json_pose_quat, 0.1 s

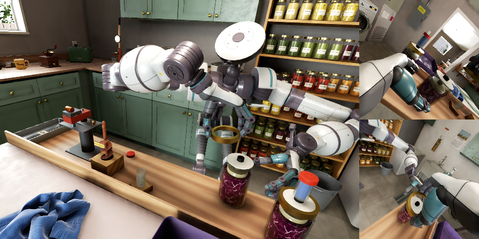R 693 -105 263, -2 15 -99, -10 98 15, 82, tips 21 7 153, 30 109 155, 6 109 154. L 702 42 110, 15 -94 -30, -99 -16 1, 108, tips 22 6 153, 30 -122 154, 6 -122 154. Camera 1233 -229 532, -91 -4 -41, -7 100 7
{"right": {"position": [0.693, -0.105, 0.263], "rotation": [0.007, 0.051, -0.996, -0.076], "gripper": 0.082, "thumb": [0.021, 0.007, 0.153], "index": [0.030, 0.109, 0.155], "middle": [0.006, 0.109, 0.154]}, "left": {"position": [0.702, 0.042, 0.110], "rotation": [0.383, 0.617, -0.521, 0.448], "gripper": 0.108, "thumb": [0.022, 0.006, 0.153], "index": [0.030, -0.122, 0.154], "middle": [0.006, -0.122, 0.154]}}

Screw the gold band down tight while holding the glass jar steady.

{"right": {"position": [0.709, -0.064, 0.244], "rotation": [0.009, 0.081, -0.993, -0.080], "gripper": 0.067, "thumb": [0.020, 0.024, 0.153], "index": [0.029, 0.098, 0.155], "middle": [0.007, 0.103, 0.154]}, "left": {"position": [0.702, 0.042, 0.111], "thumb": [0.022, 0.007, 0.153]}}
